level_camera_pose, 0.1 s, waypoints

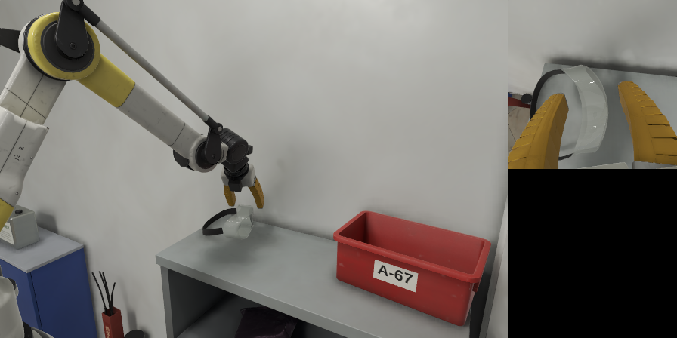R -27 395 1014, 14 82 56, 97 0 -24, 70. Camera 493, 0 27 96, 100 1 0
R493599503514582556597500476070

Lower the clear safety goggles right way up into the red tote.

R493606504515582556597499475070
